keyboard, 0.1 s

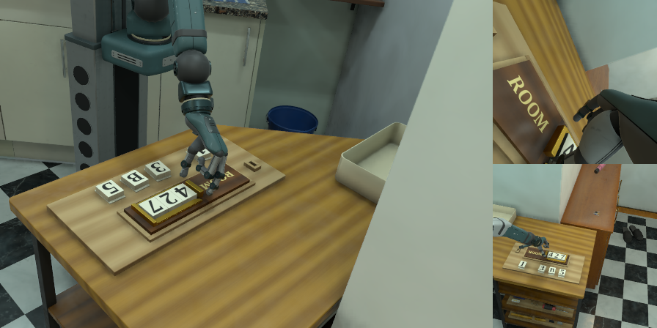R -22 599 810, -27 91 -32, 74 -2 -68, 43, tips 15 7 125, 16 87 126, 6 44 74. Camera 660, 8 56 83, 99 -14 0

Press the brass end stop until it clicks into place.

> f5 w1 x3 index 0 -1 0
